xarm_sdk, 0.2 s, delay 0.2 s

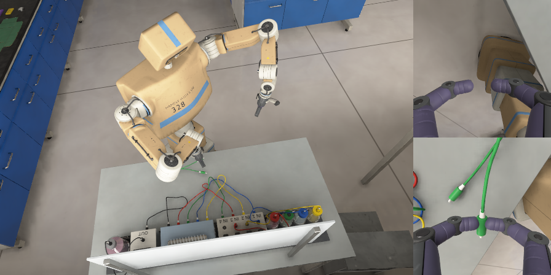R 229 -108 70, -4 15 -99, -92 38 10, 6, tips 0 -12 129, 0 11 130. L 337 295 171, -13 -3 -99, 24 -97 0, 21, tips 0 19 130, 0 -19 131. Base. Camera 780 -539 1312, -41 38 -83, 77 64 -9
right.set_servo_cartesian([229.2, -107.5, 69.9, 174.4, 6.7, -113.2])
right.set_gripper_position(41)
right.move_thumb(0.0, -11.7, 129.2)
right.move_index(0.0, 11.0, 130.1)
left.set_servo_cartesian([337.2, 295.3, 171.5, 179.9, 7.8, 13.8])
left.set_gripper_position(144)
left.move_thumb(0.0, 19.4, 130.2)
left.move_index(0.0, -18.6, 130.6)
base.move(0.0, 0.0, 0.0)

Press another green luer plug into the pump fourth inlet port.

right.set_servo_cartesian([239.1, -123.3, 186.2, 160.6, 6.2, -108.1])
right.set_gripper_position(0)
right.move_thumb(0.0, 5.8, 115.8)
right.move_index(0.0, -17.4, 107.4)
left.set_servo_cartesian([337.3, 295.2, 171.2, 179.9, 7.8, 13.8])
left.set_gripper_position(145)
left.move_thumb(0.0, 19.6, 130.3)
left.move_index(0.0, -18.9, 130.8)
base.move(0.1, 0.0, 0.0)
